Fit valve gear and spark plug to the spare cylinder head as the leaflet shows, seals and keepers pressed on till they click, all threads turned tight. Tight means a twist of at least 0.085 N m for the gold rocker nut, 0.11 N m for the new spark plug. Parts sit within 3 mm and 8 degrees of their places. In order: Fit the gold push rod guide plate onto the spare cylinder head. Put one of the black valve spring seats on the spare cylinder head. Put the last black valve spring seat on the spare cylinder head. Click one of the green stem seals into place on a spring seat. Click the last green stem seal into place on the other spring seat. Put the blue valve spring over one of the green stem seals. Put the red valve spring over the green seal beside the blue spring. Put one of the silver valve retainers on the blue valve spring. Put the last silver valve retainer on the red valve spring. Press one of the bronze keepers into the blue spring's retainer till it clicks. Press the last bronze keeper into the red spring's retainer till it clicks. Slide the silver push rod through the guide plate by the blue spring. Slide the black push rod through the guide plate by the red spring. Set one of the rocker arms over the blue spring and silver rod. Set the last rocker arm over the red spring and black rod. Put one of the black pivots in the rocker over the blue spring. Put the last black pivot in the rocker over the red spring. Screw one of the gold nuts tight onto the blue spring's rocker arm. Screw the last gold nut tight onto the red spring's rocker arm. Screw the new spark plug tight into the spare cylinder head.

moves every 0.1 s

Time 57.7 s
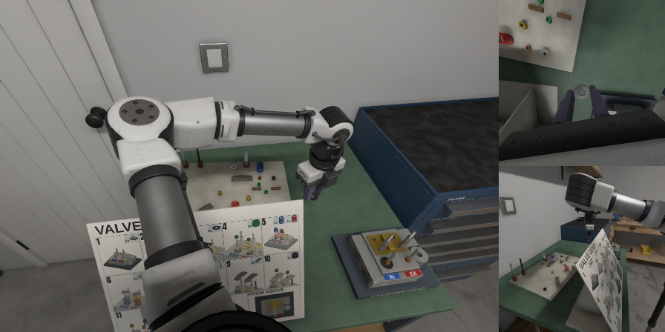C544 R544630352500600500589500546029e457556327

R542489471500508500500e531494512
R543489471500507500500e533494511
R543488471500507500500e535494510
R543488471500508499500e537495509
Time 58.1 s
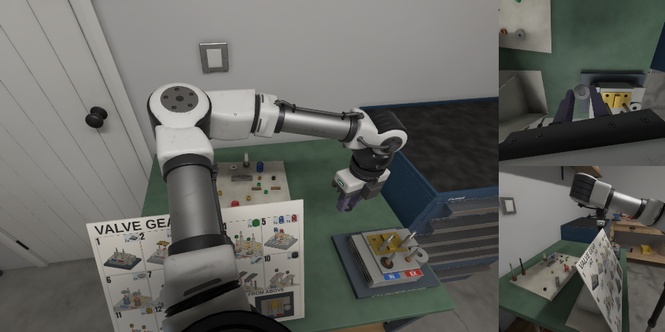C544 R562625339500600500594500535029e472553332

R543488471500508499500e538496508
R542488471500508500500e540495506
R542488471500508500500e541496504
R543489471499508500500e543497502
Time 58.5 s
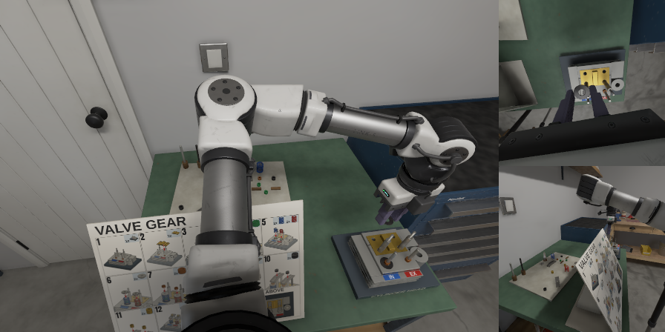C544 R580620327500600500597500524029e489551334

R543492471499508500500e544498500
R541497472500507500500e543500498
R530514479500505499500e533509500
R518529488500503499500e521515502
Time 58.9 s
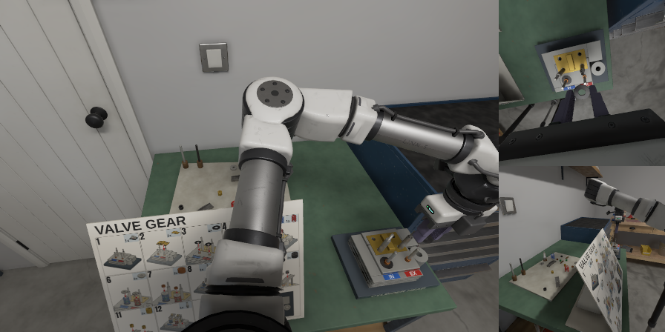C544 R595623316500600500599500515029e507552334

R507529496e510515503
R502520499e504509502
R500511500
R500505500
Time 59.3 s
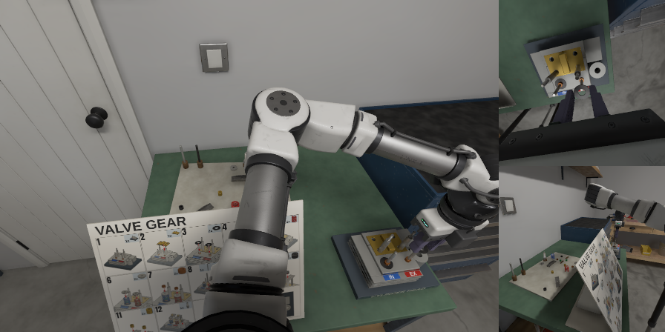C544 R597631316500600500599500514029e510557335

hold
hold
hold
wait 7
R500505500500500501500
